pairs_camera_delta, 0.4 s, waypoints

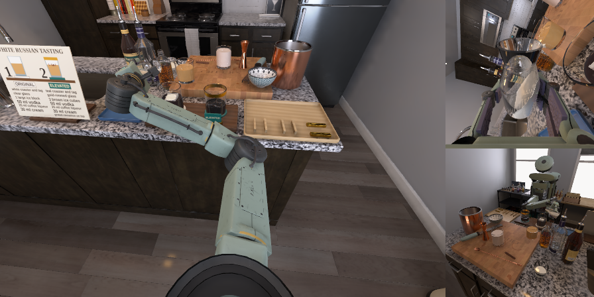R -291 -282 648, -14 -60 79, 37 70 60, 54. Base. Head 5 45. Camera 427, 0 -71 -71

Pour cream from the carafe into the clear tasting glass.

position x=+5 y=-7 z=-9 rotation rx=-2.2 ry=+7.7 rz=-7.8 grip=-9 | base forward=+0 left=+0 turn_left=+0.0
